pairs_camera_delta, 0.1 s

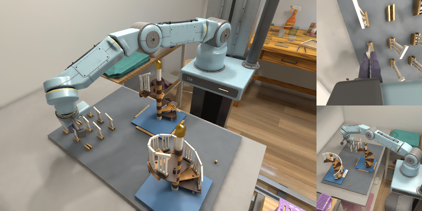R -321 88 665, -19 67 72, 57 -53 63, 4. Base. Camera 566, -1 -77 -64

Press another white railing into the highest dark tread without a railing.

position x=+0 y=+0 z=+0 grip=-4
